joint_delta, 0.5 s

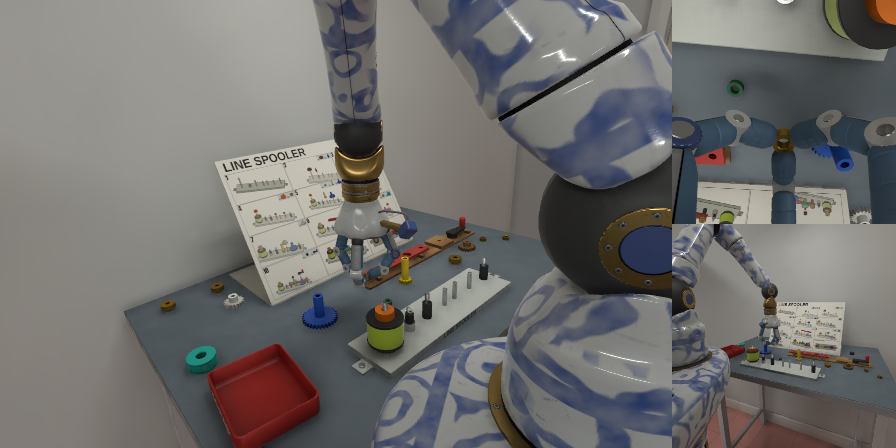R joints 4 32 -41 124 38 36 -113, 357 -235 869, 2 0 -100, 75 66 1, 12, tips 0 -15 132, 12 7 131, -12 6 132. Torso joints 530. Base. Camera 131 288 1185, 43 -83 -35, -90 -43 -8

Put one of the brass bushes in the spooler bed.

R638451466575481473390488t500503499i497499498m503499498
